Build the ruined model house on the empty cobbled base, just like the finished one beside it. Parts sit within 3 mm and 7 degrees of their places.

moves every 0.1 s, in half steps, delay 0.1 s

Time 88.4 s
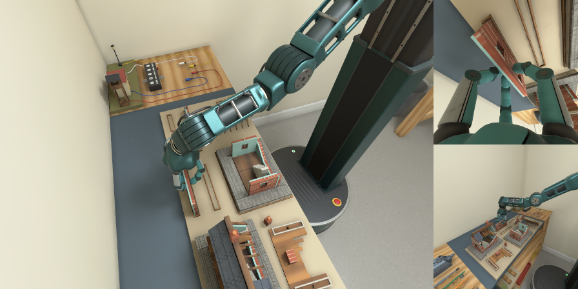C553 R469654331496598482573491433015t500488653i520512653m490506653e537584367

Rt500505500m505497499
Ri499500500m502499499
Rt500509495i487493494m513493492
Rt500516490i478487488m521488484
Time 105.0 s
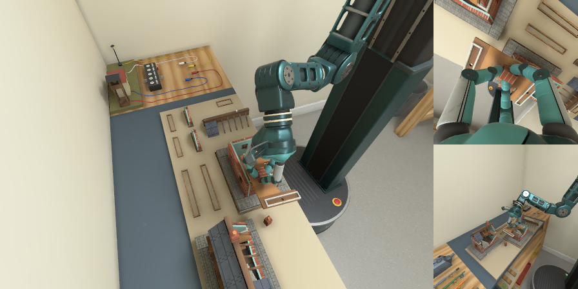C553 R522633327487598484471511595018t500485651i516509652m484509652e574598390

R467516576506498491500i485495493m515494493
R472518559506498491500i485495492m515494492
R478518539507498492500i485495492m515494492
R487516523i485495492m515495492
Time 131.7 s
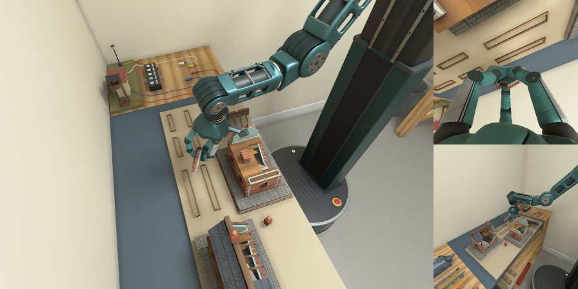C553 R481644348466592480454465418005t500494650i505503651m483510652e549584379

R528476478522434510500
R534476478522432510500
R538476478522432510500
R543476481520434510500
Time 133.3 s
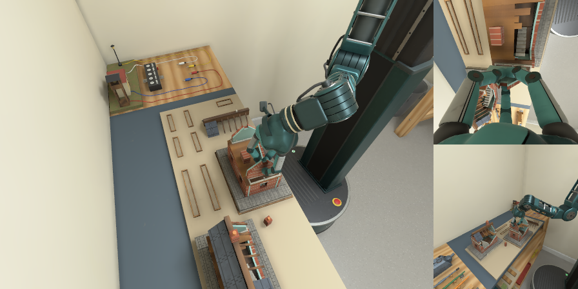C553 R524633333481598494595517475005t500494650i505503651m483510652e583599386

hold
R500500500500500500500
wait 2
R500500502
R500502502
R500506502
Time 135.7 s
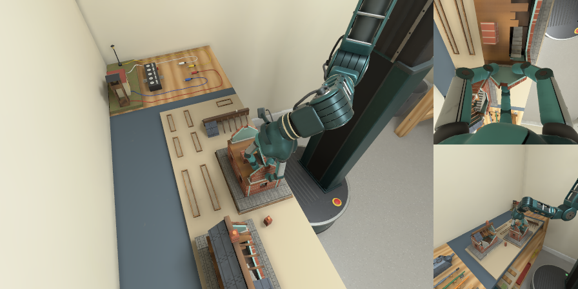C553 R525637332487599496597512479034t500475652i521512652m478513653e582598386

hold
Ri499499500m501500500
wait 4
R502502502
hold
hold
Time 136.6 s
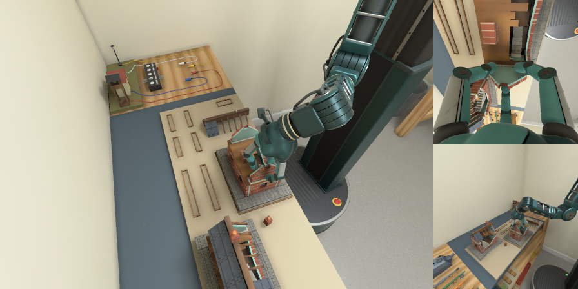C553 R526637332487599496597512479038t500473652i523513652m477514653e582598386

hold
R500492500
R500480500
R500462500
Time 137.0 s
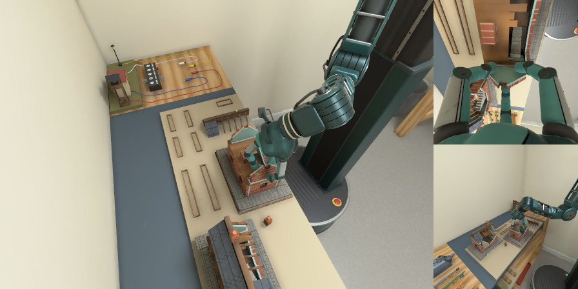C553 R526636332487599496597512479038t500473652i523513652m477514653e583598386

R500450500t500499500i501501500m499501500
R497442505500504500500
R495442513498506502500
R492454528495512503500
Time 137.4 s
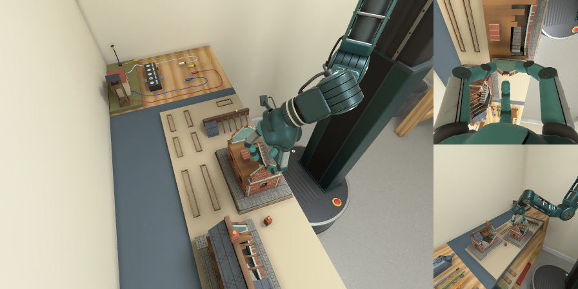C553 R525625333487599496597512477039t500472652i524514652m476514653e581598383

R489468543491518504500
R484484559487526507500
R480494570485530507500
R477500576485532505500
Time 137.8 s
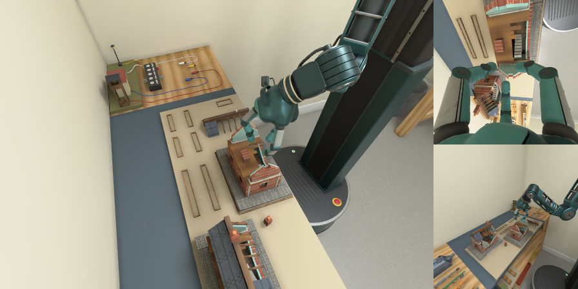C553 R522620343482598490592513462040t500472652i524514652m476514653e581599387

R476506581487534505500
R475510583491534504500
R471514586493536504500
R470518588494536501500
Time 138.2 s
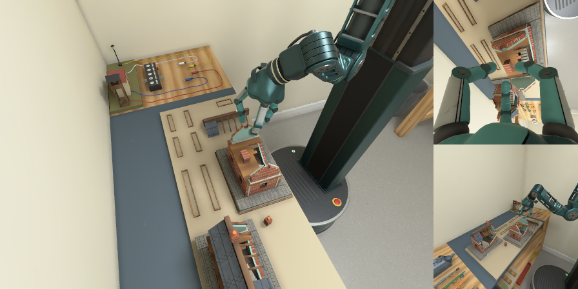C553 R517621360476596486579511440040t500472652i524514652m476514653e585601396

R470526590497536496500
R470536588498536492500
R469546586500536490500
R468556582501534487500
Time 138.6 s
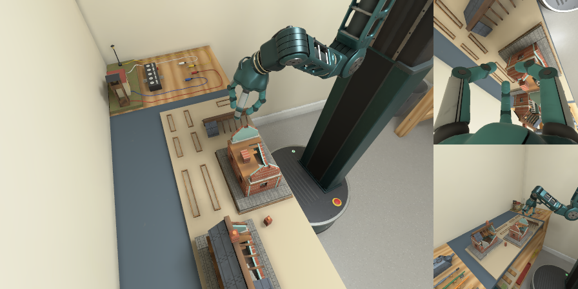C553 R510627379476597490561507421040t500472652i524514652m476514653e586601401

R469562578501532487500
R474566571501530485500
R476566562503528485500
R480560549503522487500
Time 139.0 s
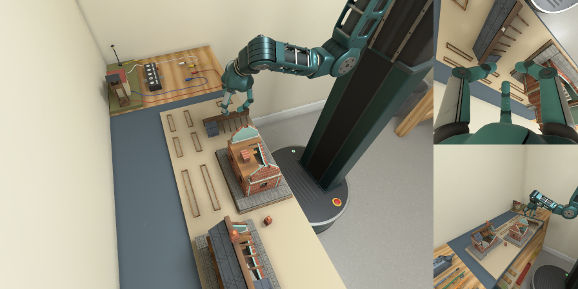C553 R505641395485599495542501409040t500472652i524514652m476514653e582601402

R485552534502516489500
R492536520501512494500
R496522511501508496500
R499510504
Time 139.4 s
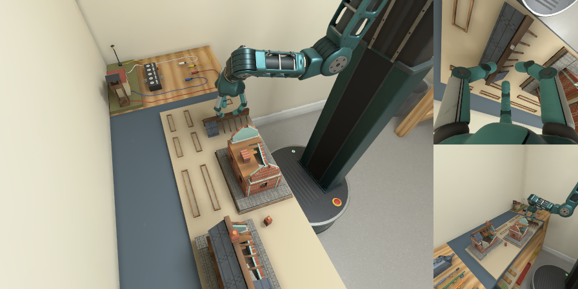C553 R502650401491600497531500405040t500472652i524514652m476514653e576600402

hold
hold
R500510500
R500522500
R500528500
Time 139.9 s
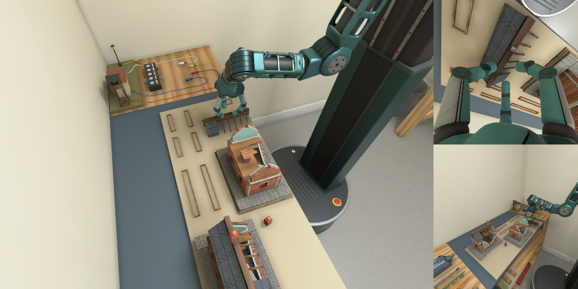C553 R502652402492600497530500405040t500472652i524514652m476514653e576600402

R500526500t500502500i498499500m502499500
R500520500t500503499i496498498m505497498
R500514500t500501500i498499500m502499500
Rt500503499i496498498m505497498
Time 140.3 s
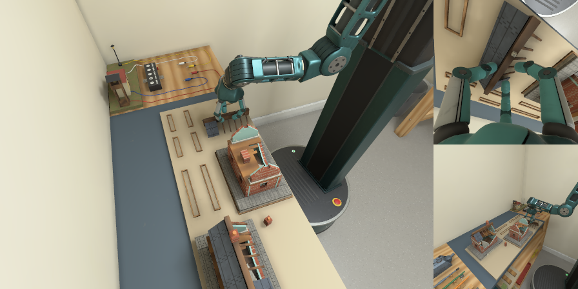C553 R502657402492600497530500405037t500474652i523513652m477513652e576600402

Rt500507498i491495497m509495497
Rt500501500i499500500m501499500
Rt500503499i496498499m504498499
Rt500507498i492495497m508495497
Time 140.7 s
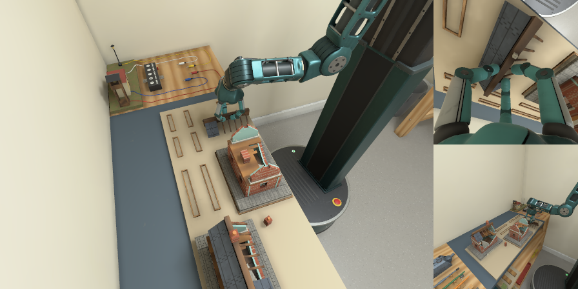C553 R502658402492600497530500405024t500478651i517510650m484509650e576600402

Rt500511496i487493494m513492493
Rt500500502i501501503m499501503
Rt500494502i503502504m493504504
Ri503502504m492505504
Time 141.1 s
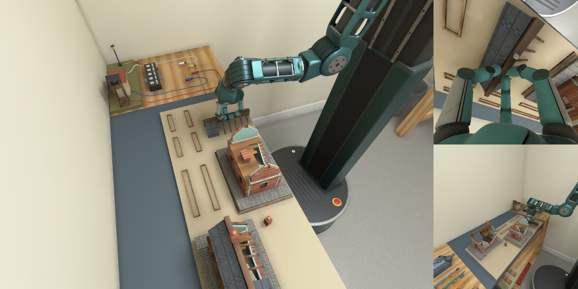C553 R502658402492600497530500405013t500481650i511507648m489506648e576600402

Rt500496501i499499502
Ri497498500
Ri496498500
Ri495497500
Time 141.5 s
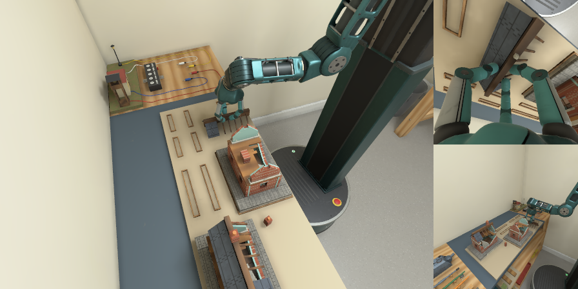C553 R502658402492600497530500405025t500476652i514508653m482511652e576600402

hold
Ri495497500
Ri495497500
Ri495497500
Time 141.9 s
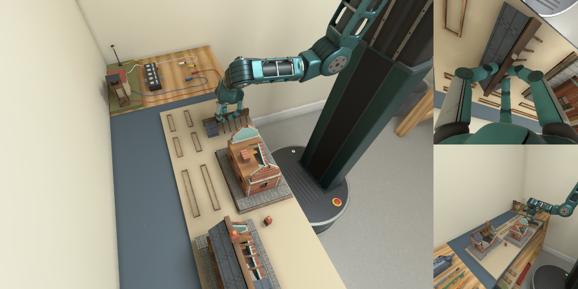C553 R502658402492600497530500405022t500475653i509505653m481511652e576600402

Rt500505499i495497497m505497498
Rt500510496i490494492m512493494
Rt500515494i485491488m517490491
Ri486492490
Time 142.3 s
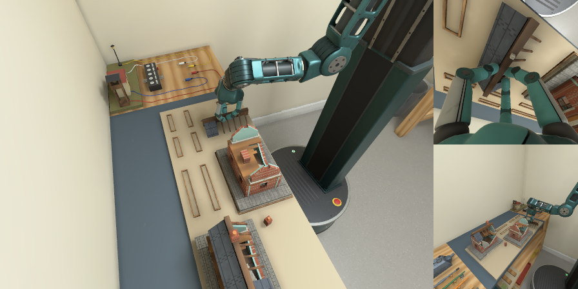C553 R502658402492600497530500405013t500477652i504503652m485508651e576600402

Ri487493491m508496496
hold
hold
R500494500
R500484500
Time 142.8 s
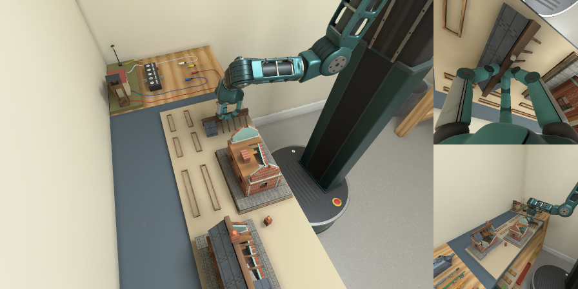C553 R502658402492600497530500405007t500479652i504502651m492504647e576600402

R500474500
R500468500
R500470500
R500476500
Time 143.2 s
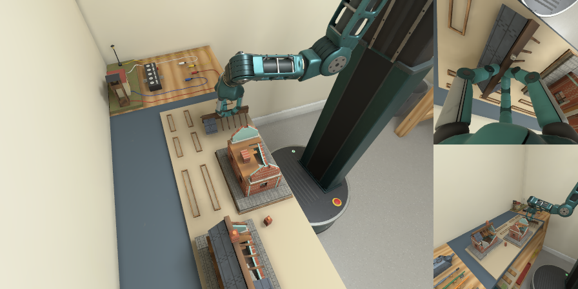C553 R502653402492600497530500405007t500479652i504502651m492504647e576600402

R500486500
R500494500i487493492
hold
hold
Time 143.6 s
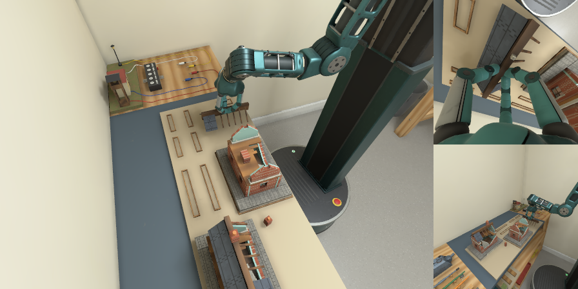C553 R502650402492600497530500405007t500479652i504502651m492504647e576600402

R502492500500498502500
R502480498501492504500
R505464493501486506500
R509448486502480508500
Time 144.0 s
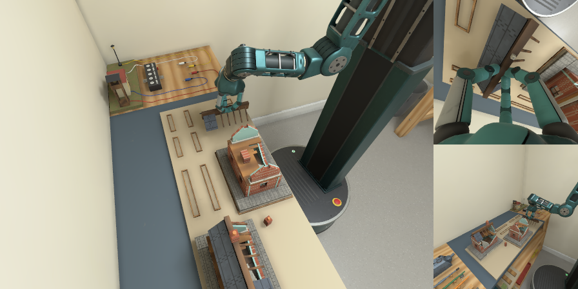C553 R502648402491600497533501405007t500479652i504502651m492504647e577600402

R513430477501472512500i487494491
R518416470501466514500i487494492
R524410460501460516500i487494492
R527412453503456516500i487494492
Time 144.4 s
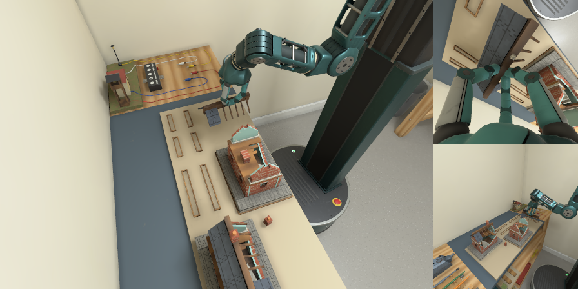C553 R504634397483598496550505413007t500479652i504502651m492504647e582601403

R528422449503454516500i487494492
R529434445505454513500i487494492
R529450443506452509500i487494492
R529464443507452505500i487494492
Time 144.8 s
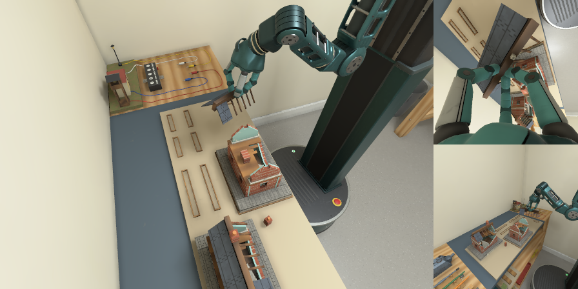C553 R510617386474596492574514434007t500479652i504502651m492504647e587602403

R526476441506452501500i487495492
R526486439507452496500i487495492
R523496436507452494500i487495492
R521506434508452490500i487495492
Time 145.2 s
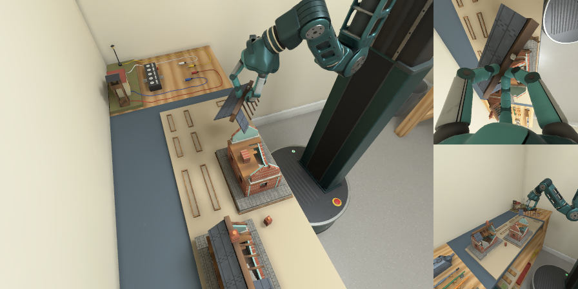C553 R516612374477597489592518465007t500479652i504503651m492504647e588602402

R519514433509454486500i487495492
R514518432509456484500i487495492
R511526436506456482500i487495492
R507532445504460481500i487495492
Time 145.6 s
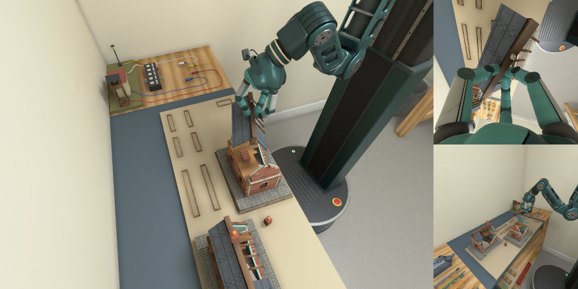C553 R521614360489599490599511499007t500479652i504503651m492504647e584601398

R504534458503466483500i487495492
R502530471501472487500i487495492
R500524482501480494500i487495492
R500516492499490496500i487496492
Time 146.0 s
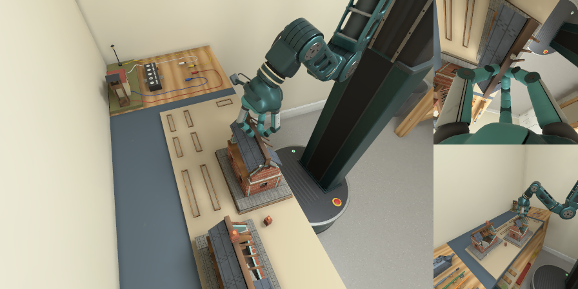C553 R522621350504600492597498525007t500479652i504503651m493504647e580600394

R500508498500496498500i487496492
Ri487496492
R500500500i487496492
Ri487496492
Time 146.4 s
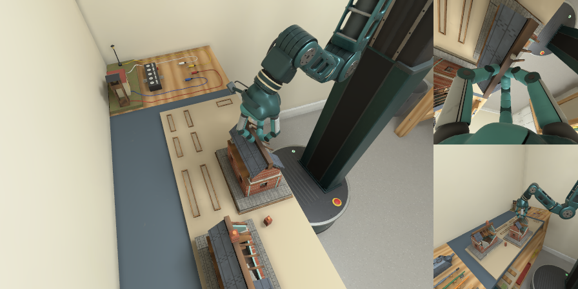C553 R522624349506600493595496530007t500479652i504503651m493504647e579600394

Ri487496492
Ri487496492
R500500500i487496492
R500504500i487496492
R500508500i487496492
R500510500i487497492
R500510500i486497492
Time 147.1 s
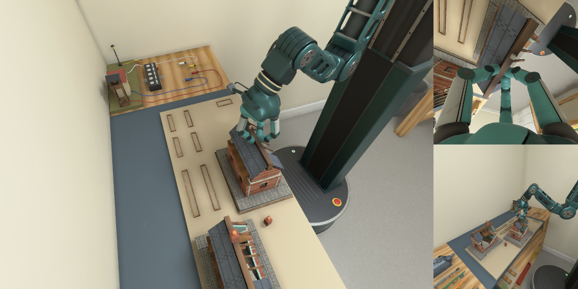C553 R522625349506600493595496530007t500479652i504503651m493504647e580600394

R502508498i486497492
R501506496i486497492
R501504496502502502500i486497492
R502504498505502503500i486497492
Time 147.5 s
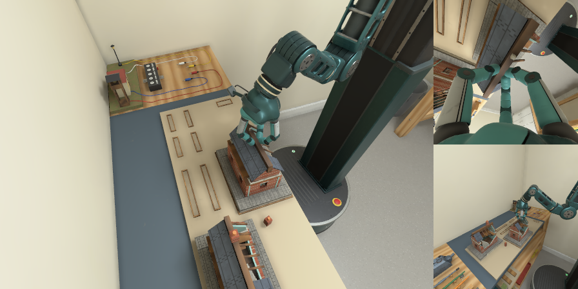C553 R522627349506600493595496530007t500479652i504503651m493504647e580600395

R502504498507500503500i486497492
Rt501512494i486497492
Rt501513494i486497493
Rt501513494i486498493
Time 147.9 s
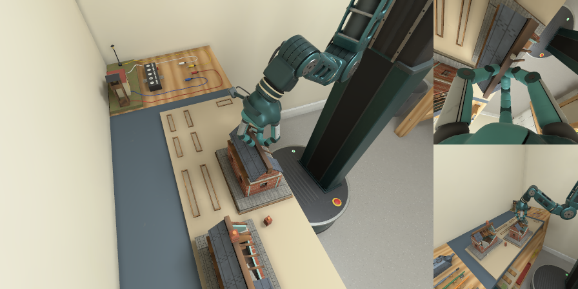C553 R522627348504600496596497529007t500479652i504503651m493504647e580600394

Rt501512494i486498492
Rt501512494i486498492
R500502500t501509496i490498495m504498498
Rt500503499i496499498m501499499
Rt500499500i501500500m499500500
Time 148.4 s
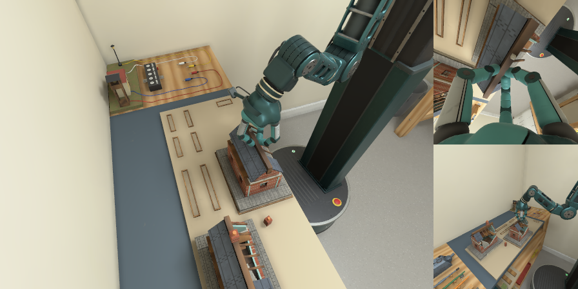C553 R522627348504600496596497529007t500479651i505503651m493504647e580600394

Rt500499500i501501500m499501500
Rt500498500i502501500m498501500
Rt500498500i502501500m498501500
Rt500494500i507504500m494503501
Rt500492500i515509500m490506503
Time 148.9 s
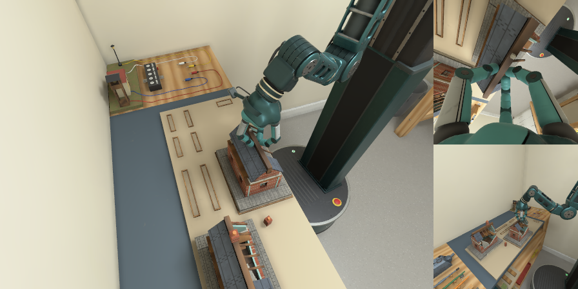C553 R522627348505600496596497529012t500476652i507504652m490506647e581600394

Rt500495501i516509501m490506504
Rt500499501m492505504
Rt500502500m495503502
Rt500504500i502501500m497502501
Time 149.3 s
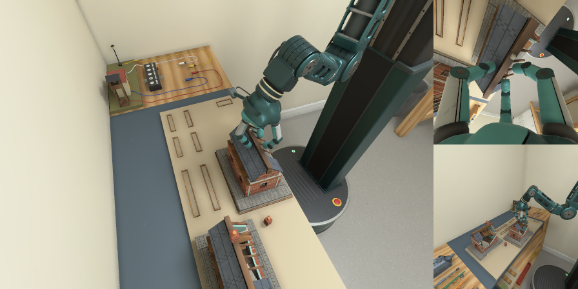C553 R522627348505600496596497529035t500470653i521512652m480511651e581600394

Rt500503500
hold
hold
R500490500
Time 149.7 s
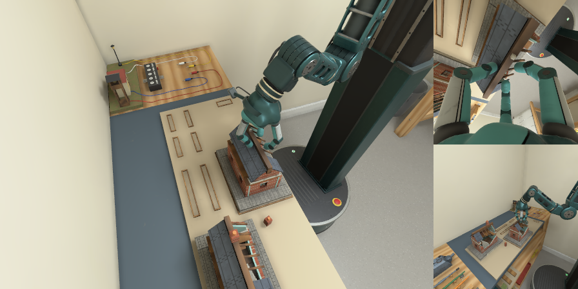C553 R522627348505600496596497529037t500473653i523513652m478513652e581600394

R500480500t500501500
R501470496t500504499i496497499m504498499
R505464487500500502500t500501500i499499500m501500500
R514470468497500507500
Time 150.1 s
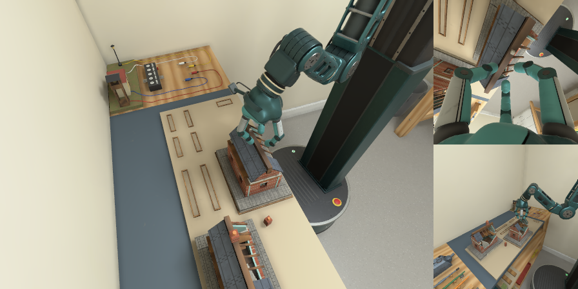C553 R523623348504600496596497529033t500476652i522513652m479512652e579599393

R524482450494500511500
R534494427493498514500
R541502412491496516500
R539506404493494516500
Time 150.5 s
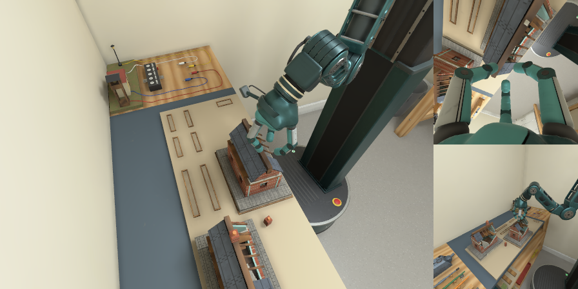C553 R528619335496600492595506530034t500475653i522513652m479512652e581599390

R532512408495492513500
R519526416496490509500
R511546426499490504500
R501570438502488502500
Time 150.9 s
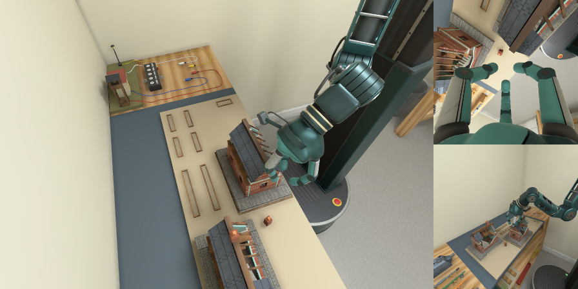C553 R534624317488599489592515535034t500475653i522513652m479512652e583598384

R493588446506486501500
R485596458508484498500
R482596471507484496500
R479584488505486495500
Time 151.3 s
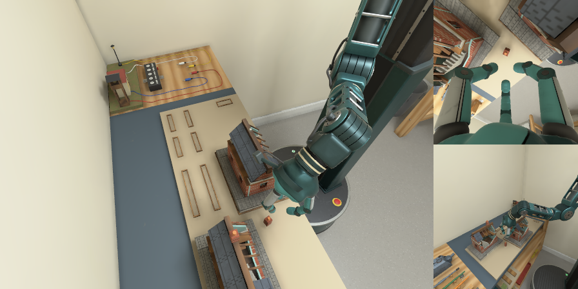C553 R532642306489599493588513545034t500475653i522513652m479512652e582596378

R478568501503486495500
R481544506502490498500
R489526506502494500500
R495512503
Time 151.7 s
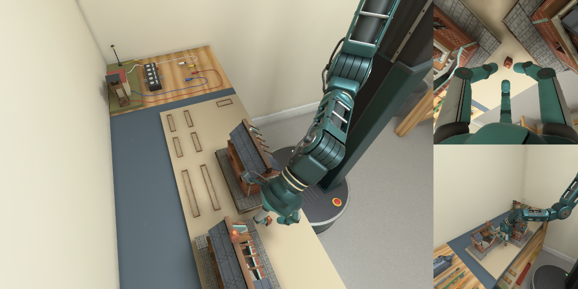C553 R528655306493600495584509553034t500475653i522513652m479512652e579595376

hold
hold
hold
R500516502500502498500
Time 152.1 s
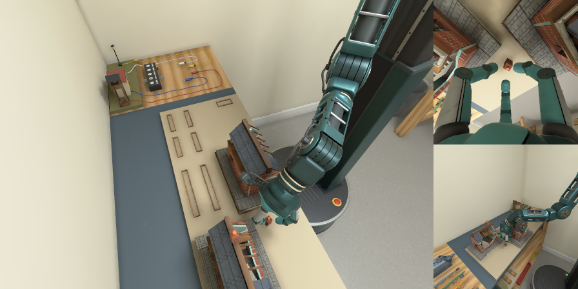C553 R528656306492600495584509554034t500475653i522513652m479512652e578594376

R501534504500504498500
R500542502
R500540500t500502500i498499500m502499500
R500532498t500503499i497498499m503498499
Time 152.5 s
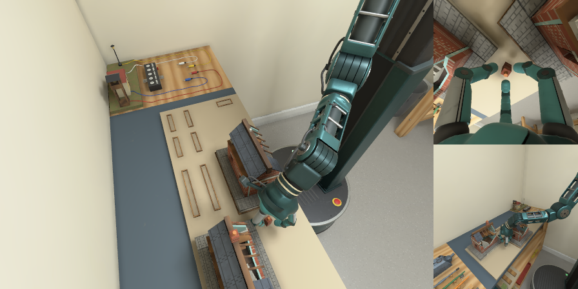C553 R528662306493600496585508552034t500475653i522513652m479512652e578594375

R500520500t500502500i499499500m501499500
Rt500503499i497498499m502499499
Rt500505498i494497498m506497498
R500500500t500500501i500500501m500500501
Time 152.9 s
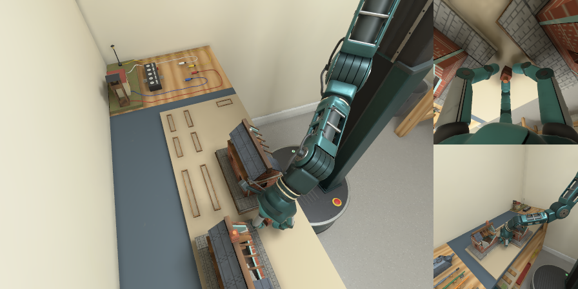C553 R528666306493600495585508552028t500478652i519511652m481511651e577594374

Rt500503501i498499501m502499501
Ri499499502m501499502
Rt500505500i497498500m503498500
Rt500505500i496497500m504498500
